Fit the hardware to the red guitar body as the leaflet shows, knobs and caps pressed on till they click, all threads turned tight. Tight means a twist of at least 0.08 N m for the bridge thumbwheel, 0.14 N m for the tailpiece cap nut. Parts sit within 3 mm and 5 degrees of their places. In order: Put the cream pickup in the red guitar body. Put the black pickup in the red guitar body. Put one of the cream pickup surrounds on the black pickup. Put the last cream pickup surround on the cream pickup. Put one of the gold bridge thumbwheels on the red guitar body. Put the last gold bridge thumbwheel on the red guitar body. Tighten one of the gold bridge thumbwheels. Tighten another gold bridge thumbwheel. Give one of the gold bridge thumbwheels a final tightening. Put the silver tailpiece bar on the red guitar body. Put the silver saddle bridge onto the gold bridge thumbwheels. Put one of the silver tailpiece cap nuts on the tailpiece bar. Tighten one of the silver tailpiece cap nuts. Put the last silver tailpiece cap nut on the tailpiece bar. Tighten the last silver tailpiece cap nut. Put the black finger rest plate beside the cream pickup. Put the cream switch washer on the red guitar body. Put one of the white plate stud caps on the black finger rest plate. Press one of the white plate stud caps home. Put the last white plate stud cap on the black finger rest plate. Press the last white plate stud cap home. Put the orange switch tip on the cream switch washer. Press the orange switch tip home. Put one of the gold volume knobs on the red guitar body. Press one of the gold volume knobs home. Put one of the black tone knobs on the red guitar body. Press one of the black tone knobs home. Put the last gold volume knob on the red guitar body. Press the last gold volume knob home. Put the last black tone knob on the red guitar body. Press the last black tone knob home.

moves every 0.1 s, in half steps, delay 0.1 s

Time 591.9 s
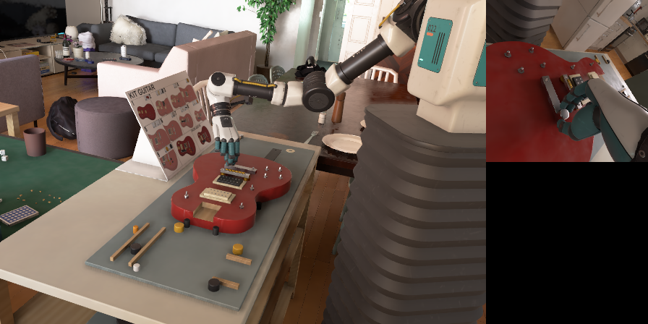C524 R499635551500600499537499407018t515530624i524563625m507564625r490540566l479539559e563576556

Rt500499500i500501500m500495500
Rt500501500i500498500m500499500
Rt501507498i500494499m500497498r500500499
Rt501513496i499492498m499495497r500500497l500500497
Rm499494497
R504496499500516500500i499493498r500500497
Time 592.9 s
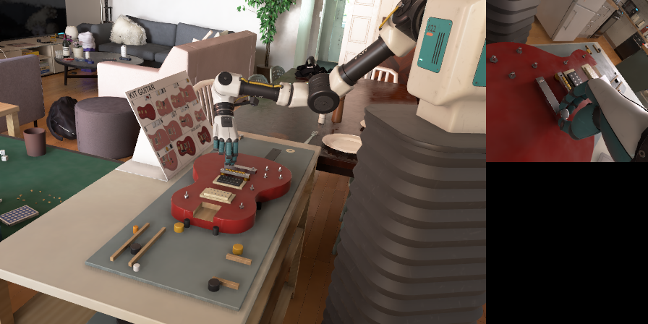C524 R499636551500600500513500401013t514533624i525561626m506560625r490540561l479540555e570578561

R504496497500612500500t503516495m500492497r500501497l500500498
R504496497500608500500l500501498
R504496497500606502500t504516495i498490497r500501498l500501498
R503496495500604502500r500501498
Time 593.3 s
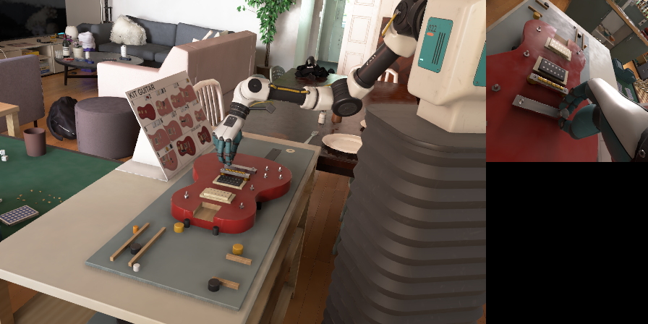C524 R499635551501600500442501418012t513534624i524561626m506560625r490541558l479541553e590583572

R501496496500604502500
R501496496500606502500
R501496496500606502500r499501499
R499496496502608500500
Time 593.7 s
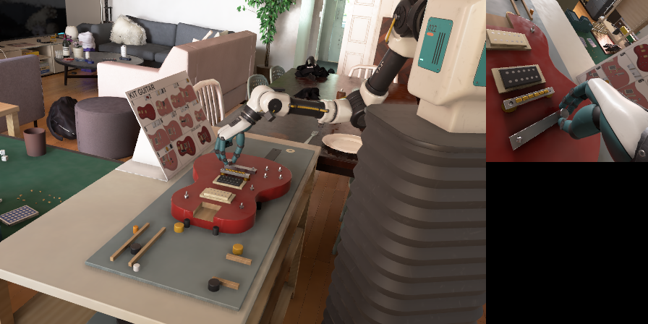C524 R500635551501600499403501476012t514533624i525561626m506560625r490542556l478542551e602590564

R499496496502612500500
R499496496502616500500
R499496496502620500500
R497496496502618500500
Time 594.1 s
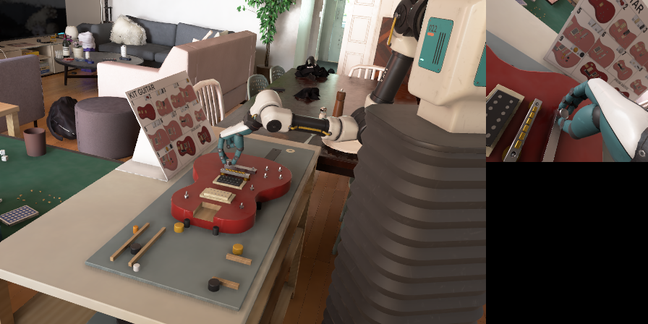C524 R500636551500600499413501549012t514533624i525561626m506560625r490542556l478542551e601597543

R497496496502620500500
R497496496502620498500i497490496m500494497r500501500
R497496496502620498500
R498494498502616498500
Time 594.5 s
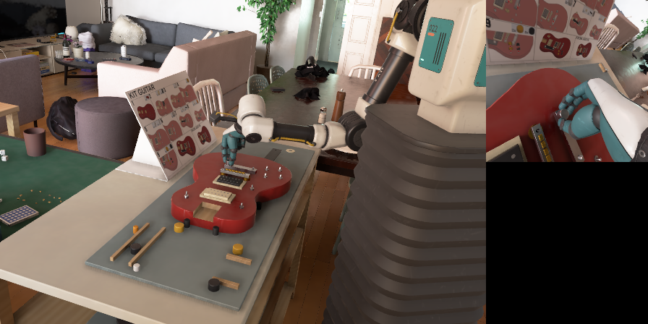C524 R500636550500600498475502597012t514533624i524560626m506559625r490543556l478542551e586595528

R498494498504596497500
R498494498502572498500
R500494500502540500500
hold
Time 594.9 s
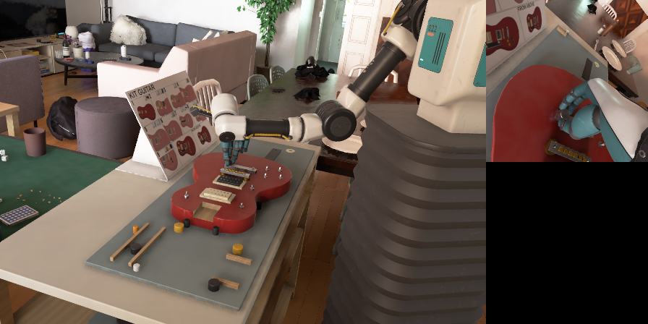C524 R499636550500600500539500592012t513533624i523561625m506560625r490543556l478542551e570587524

Rt506516494m500494498
hold
hold
R500494500500494500500t502510497i499494498m500497499
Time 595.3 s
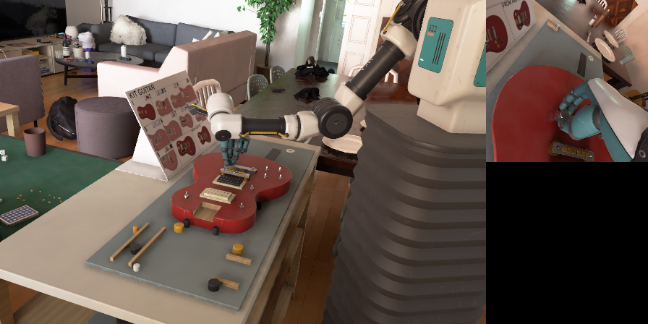C524 R499636550500600500546500589012t514533624i523561625m506560625r490543556l478542551e568586524

R500494500500484500500t500501500i500499500m500500499
R500494498500458500500t499498500i500502500m500502500
R500494498500430500500t499497500i500504500m500504500
R502496498500402500500t500495500i500506500m500506500r500499502l500499501
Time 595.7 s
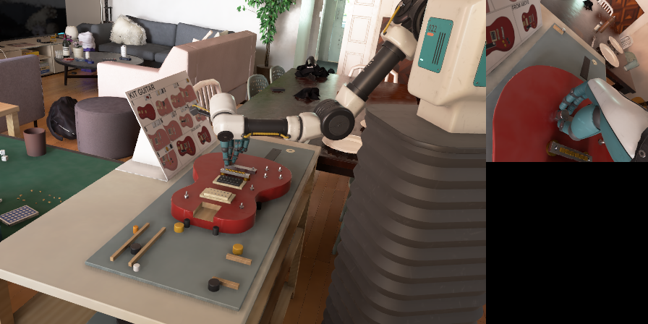C524 R499636550500600500534500594016t514531624i524562626m506561625r490543556l478542551e571588524

R504496499500384502500t501496500m500506500r500498503
R506496499500376502500m500503500r500497504l501498505
R504496499500374502500r500499506l501499504
R502498500500374502500
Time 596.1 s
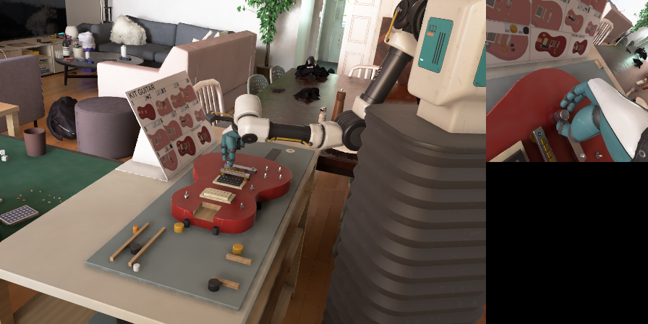C524 R499635550500600499462501592026t514526624i524568626m506568625r490541559l478540553e589595529

R502498500500372502500r500500504l500500502
R502498500500376502500
R502496498498380500500r500500502l500500502
R502496498498386500500
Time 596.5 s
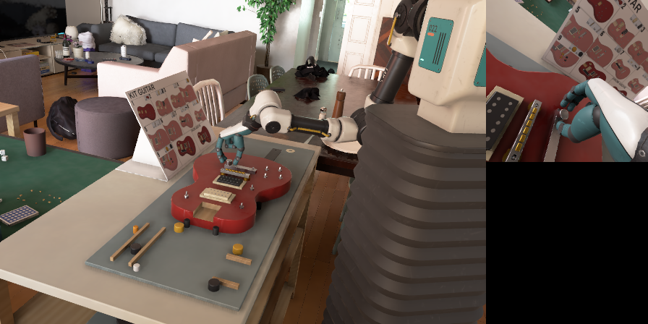C524 R500635551500600501405500532027t515526624i524568626m506568625r490540565l478539557e602596547

R500496498498390500500r500500501l500500502
R500498498498394500500
R498496500498396500500
R500496500498398498500
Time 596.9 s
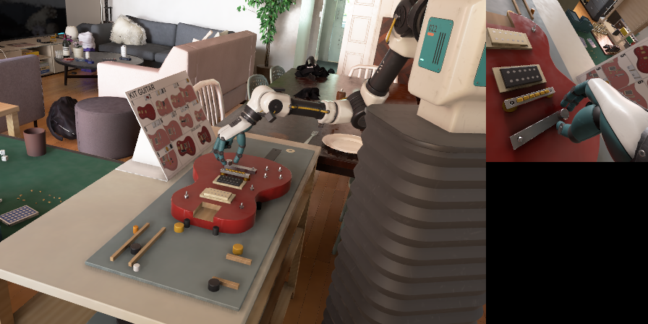C524 R500636551500600501409501458027t515526624i524568626m506568625r490540566l478539559e600588567

R500496500498398498500
R498496498496396499500
R498494498498390498500
R500494498498384498500
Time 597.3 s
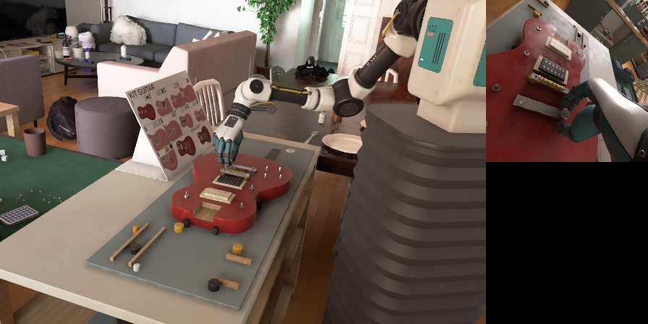C524 R499636551500600501457501410027t515526624i524568626m506568625r490540566l478539560e586582571

R501494496498390498500
R501494496498414498500
R503494495499444496500
R504494497500472498500
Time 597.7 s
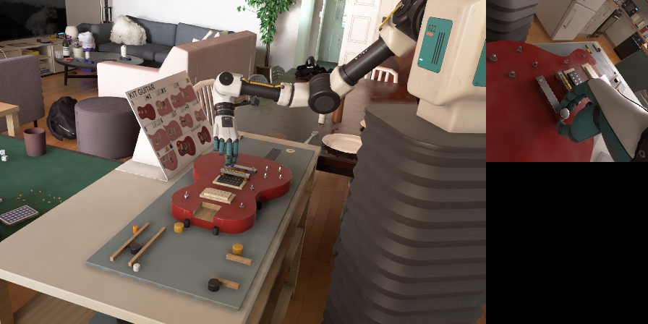C524 R499636551499600500526500403027t515526624i524568626m506568625r490540566l478539560e567577559

hold
hold
hold
Rt500504500i500494499m500496500
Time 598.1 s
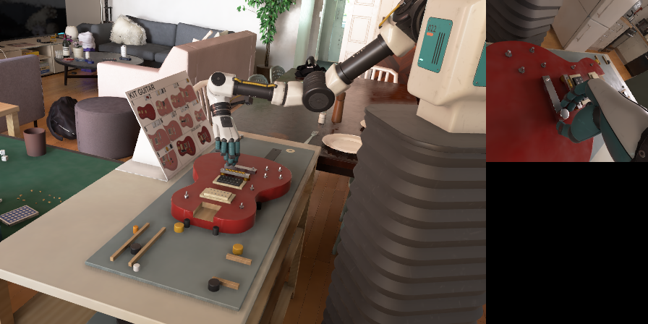C524 R499635551499600499538499407027t515526624i524568626m506568625r490540566l478539560e563576556

hold
R504496497t500504500i500495500m500496500
Rt500504500i500501500m500496500
Rm500496500
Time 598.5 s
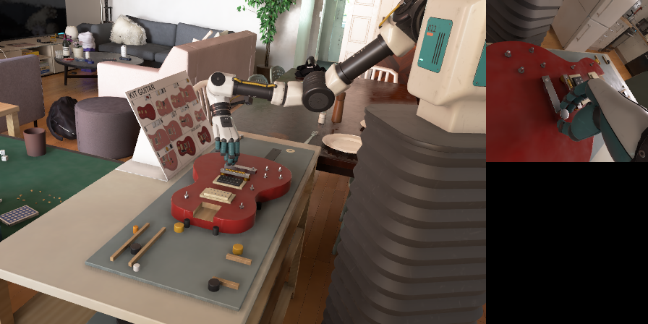C524 R499635551500600499537499407019t515530624i524563625m506564625r490540566l478539560e563576556

Rt500499500m500496500
Rt501503499i500498500m500499499
Rt502513496i499493498m500495497r500500498l501500498
R502496500500502500500t502516495i499492498m500494497r500500497
R502496500500518500500t502516495i499493498m500493497r500500497l501500497
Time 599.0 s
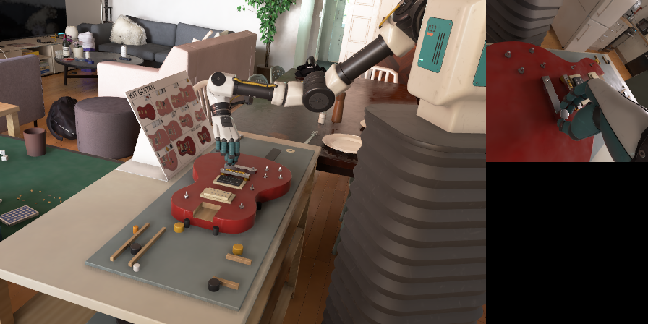C524 R499635551500600499537499407015t515532624i524562625m506561625r490540566l478539559e563576556

R502496498502540500500t502518494i499492498m500492497r500500497
R504496499502574500500t502517494r500500497l501500498
R504496499500602500500i498491497r500500497l500500498
R504496499498612500500t502518494i498490497m500491497r500500497l500500498
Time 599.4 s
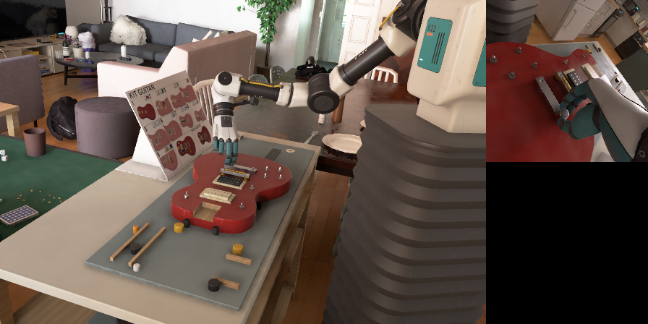C524 R499636551500600501512501401013t515534624i524562625m506561624r490540562l479540556e570579561

R504496497498610502500t502520492i498488496m499489495l500500498
R503496495500606502500t503523491i498487496m499488495r500501497l500501498
R503496495500604502500t503524490i498487495m499488494l500501498
R501496496500604500500
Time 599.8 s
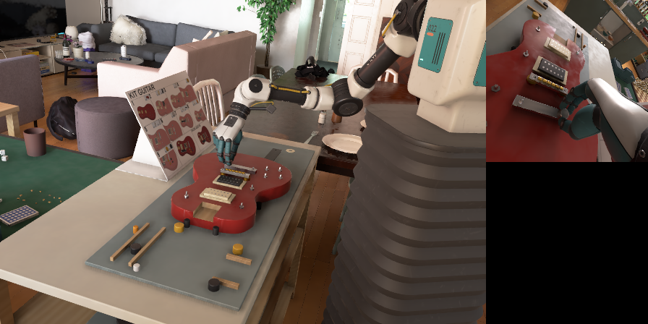C524 R499635551501600500442501419012t514534623i524562625m505560625r490540559l479540553e590583572

R501496496500602502500r500501499l500501499
R499498496500602502500
R499498496502604502500
R499496496502608500500t506524490r499501499l500501499
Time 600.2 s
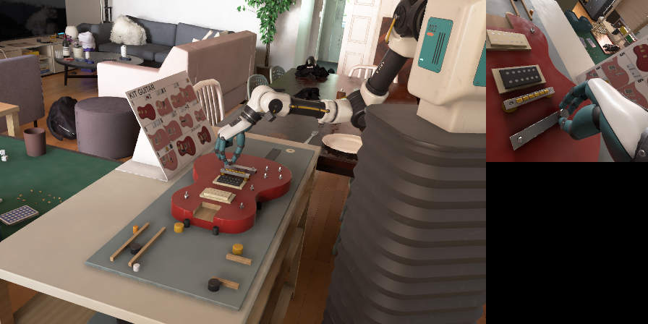C524 R500635551500600499403500476011t513534623i525561625m505560624r490541557l478541552e602590564

R499498496502614500500
R497498496502620500500
R497496496502614500500
R497496496502600498500
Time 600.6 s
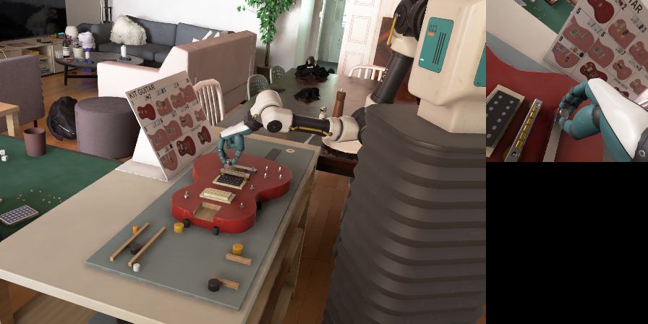C524 R500635550500600499413500549011t513535623i525561625m505560624r490542556l478542551e601597542

R498496498502588498500
R498498498502584498500t510523491i496487495m501490496r500501500
R497496496502584498500
R497496496502586498500t513524490m500492496
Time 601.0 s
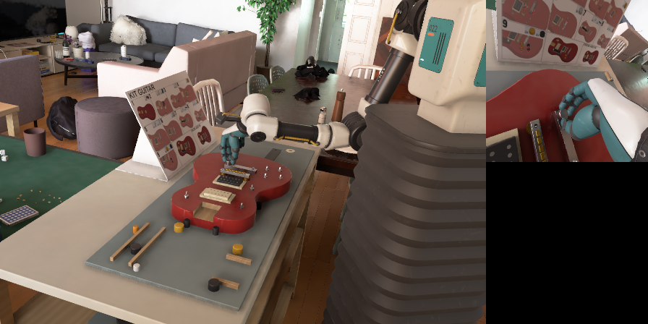C524 R500635551500600499459501591009t509535623i524560624m505558623r490542556l478542551e591596530

R495496495502584498500
R491496495502584500500t514523491i498485495m500497499
R492494497502576500500t515522491i498485494m500499501
R490492499500566500500i498483494m500500501
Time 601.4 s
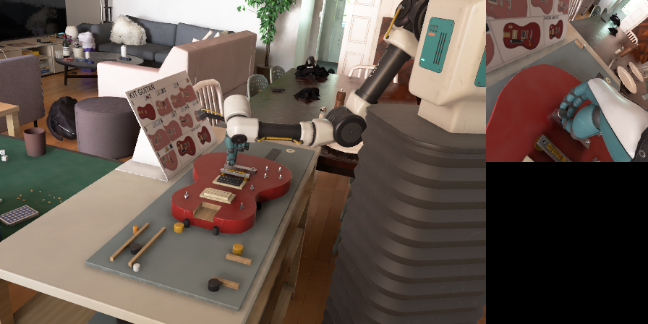C524 R501636550500600499515501599003t508539622i523561625m505552621r490543556l478542551e577591525

R490492501500544500500
R488492502500522500500t510520492i497485495m500493497
hold
hold
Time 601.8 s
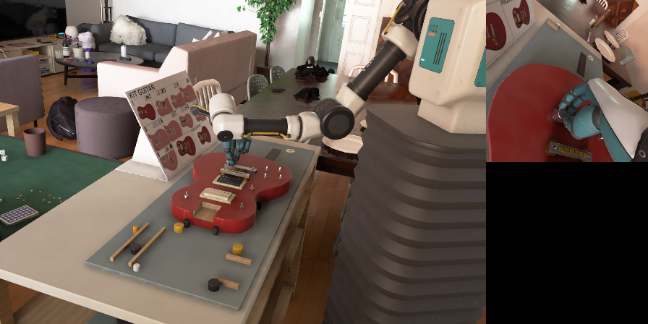C524 R501636550500600499546500589000t506542621i525560625m506553622r490543556l478542551e569586524

Rt512520492i497485495m499492496
hold
Rt511511497i498491497m500498499r500499502l500499501
R492492499500496500500t509495502i499501499m501508502r500499504l501498505
R492492499500490500500t508486503i500507500m501514503r500498508l501496506
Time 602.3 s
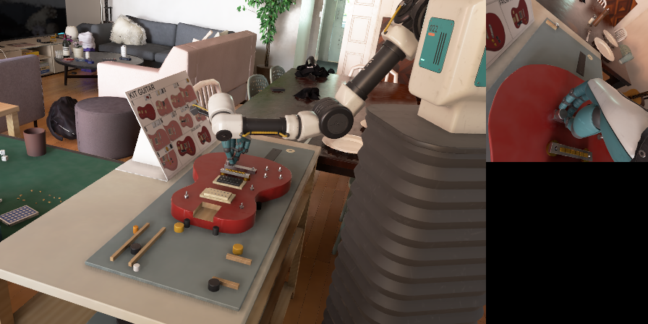C524 R500636550500600499546500589001t505541621i524560625m505553623r490542557l478542551e568586524

R492494499500478502500t509485503i500507500m501514502r500499504l501498506
R496496499502456500500t510488502i500506500m501509501r500500502
R504498497500436500500t505495501i500502500m500503500r500500502l500500503
R506496497500424500500t501499500m500499500
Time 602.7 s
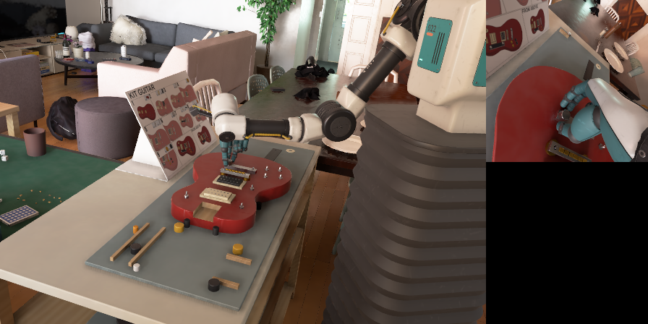C524 R499636550500600500527500596028t515525624i524568625m506569625r490541563l479539558e571588524

R506496499500422502500t499502500i500499500r500500502
R504496497502438502500m500499500
R502496500502458500500r500499501
R500496498500478500500
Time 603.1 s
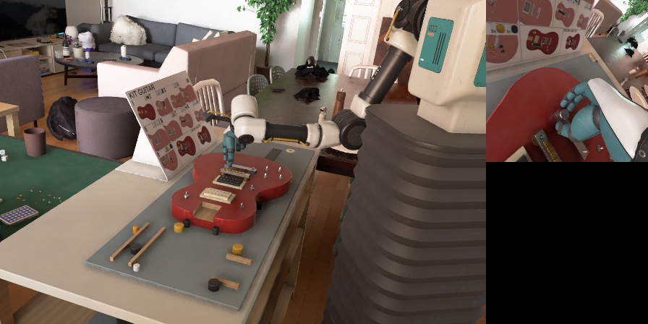C524 R499635550500600500480500598026t515526625i524567625m506567625r490541565l478539560e584594526

hold
hold
hold
Rt500506500i500495500m500495500
hold
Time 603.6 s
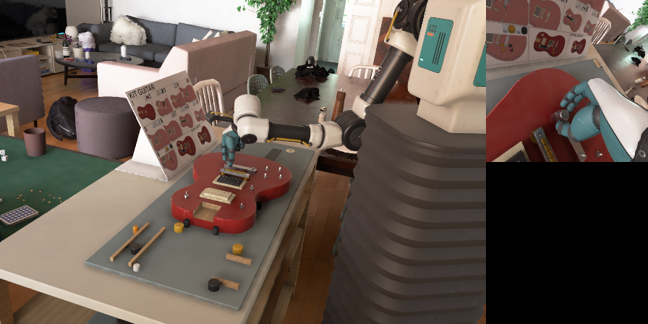C524 R499635550500600500474500597026t515526625i524567625m506567625r490540566l478539560e586595527

Rt500505500i500495500m500495500
Rt500505500i500495500m500495500
Rt499500500i500495500m500499500
Rt500503499i500499500m500498499
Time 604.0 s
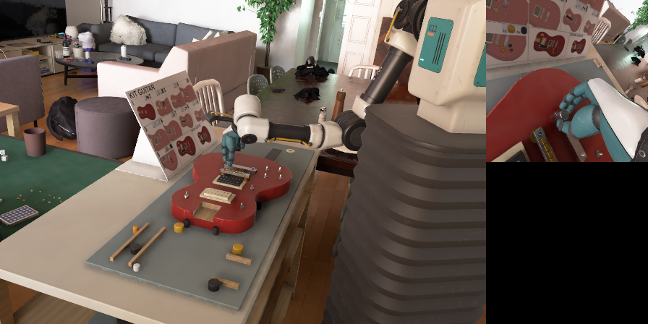C524 R499635550500600500474500597016t515531625i524562626m506562626r490540566l478539560e586595527

Rt501518494i498493497m500492496r500500499l501501498
Rt503530487i497487494m499486493r500500497
R502498498500504500500t503527489i498488495m499487494l501501497
R500496498500514500500m499486494r500500497
R498496498500526500500i498488496r500500497l501500498
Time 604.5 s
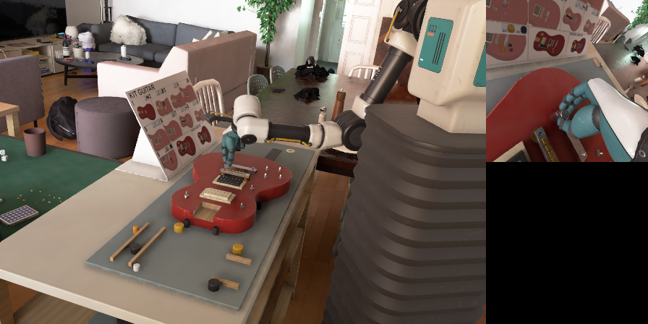C524 R499636550500600499476501597012t516534624i524560625m506561625r490540563l479540557e586595527

R498496498500540500500r500500497l500500498
R498496498500548500500t504528488i497487495m500485493r500500497l500500498
R500496498502554500500t506530487i497487495m499483492r500501497l500500498
R500496498502552500500t508533485i497486494m499481491r500501497l500501498
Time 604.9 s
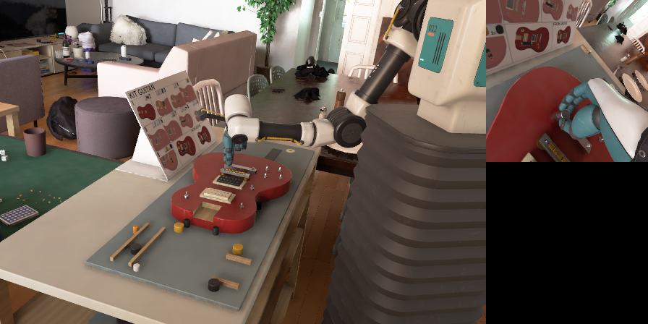C524 R499635550500600499503501600012t512534624i524559625m507562626r490540560l479540554e580592525

R502496498500552500500t510535483i497485494m499479490l500501498
R502494500500548500500t512534483r500501498l500501498
R500494498500540500500i496484493m497478488
R498494498500530500500t514534483r500501499l500501499
